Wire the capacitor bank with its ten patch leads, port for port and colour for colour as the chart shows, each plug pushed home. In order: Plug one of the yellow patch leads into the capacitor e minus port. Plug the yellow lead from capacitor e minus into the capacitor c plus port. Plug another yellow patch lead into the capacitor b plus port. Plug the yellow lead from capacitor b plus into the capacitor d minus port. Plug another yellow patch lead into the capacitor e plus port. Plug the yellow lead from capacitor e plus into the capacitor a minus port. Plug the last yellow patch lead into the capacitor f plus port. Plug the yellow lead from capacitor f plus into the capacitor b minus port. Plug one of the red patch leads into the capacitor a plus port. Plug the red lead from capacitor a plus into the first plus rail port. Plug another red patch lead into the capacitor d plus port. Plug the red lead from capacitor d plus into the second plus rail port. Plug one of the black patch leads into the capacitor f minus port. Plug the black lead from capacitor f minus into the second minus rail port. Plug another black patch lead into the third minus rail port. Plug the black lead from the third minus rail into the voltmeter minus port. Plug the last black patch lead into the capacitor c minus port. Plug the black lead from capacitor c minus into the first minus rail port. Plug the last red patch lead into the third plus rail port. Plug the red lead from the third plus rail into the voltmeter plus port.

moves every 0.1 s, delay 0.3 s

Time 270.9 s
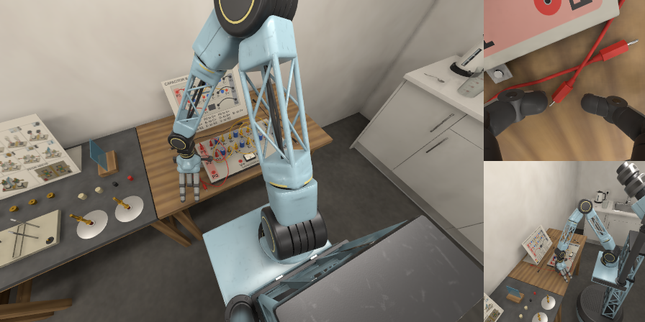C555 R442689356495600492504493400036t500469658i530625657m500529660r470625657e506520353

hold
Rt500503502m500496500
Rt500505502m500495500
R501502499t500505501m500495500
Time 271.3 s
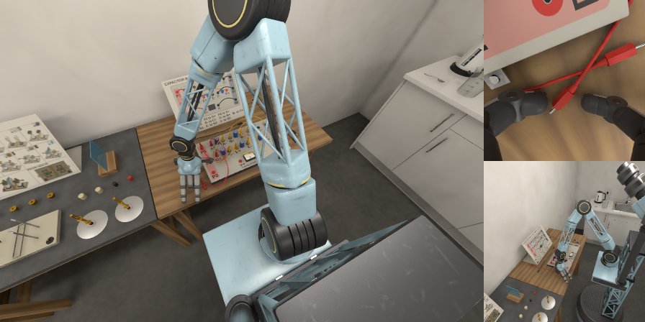C555 R441691356494600493504493400035t500470656i530625657m500529660r470625657e503522354

Rm500495500
Rm500495500
Rt500502501m500495500
Rt500502501m500495500
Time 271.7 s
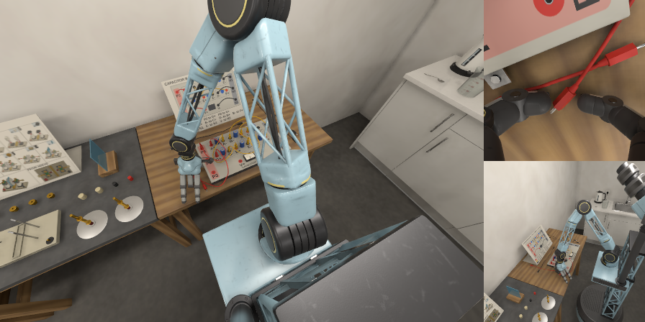C555 R441691357494600494504494400027t500474657i530625657m500524660r470625657e503522354

Rt500503501m500495500
Rt500503501m500495500
Rt500504501m500495500
Rm500495500
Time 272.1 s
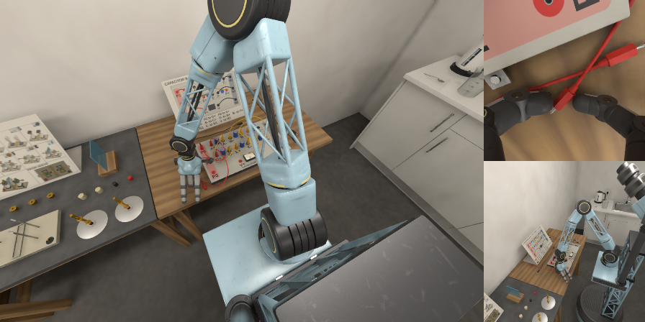C555 R442691357494600494504494400020t500476657i530625657m500518660r470625657e503522354

Rt500504501m500499500
Rt500500499i500499501m500497498r500499501
Rt500502499i500494505m500494496r500495504
Rt500503498i500493506m500490494r500493506
